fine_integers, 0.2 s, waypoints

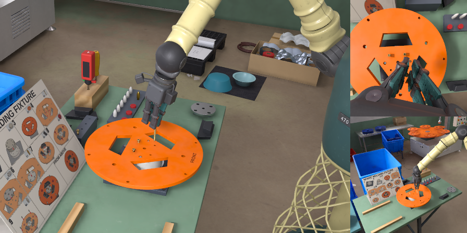R 756 -260 176, 11 -18 -98, -87 -50 -1, 9. Base. Camera 1308 813 911, -44 -74 -51, -88 46 9
75639,-26004,17635,26209,-15162,2856,948,0,0,0

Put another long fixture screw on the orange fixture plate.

75614,-25934,17504,26213,-15162,2859,0,2,0,-3
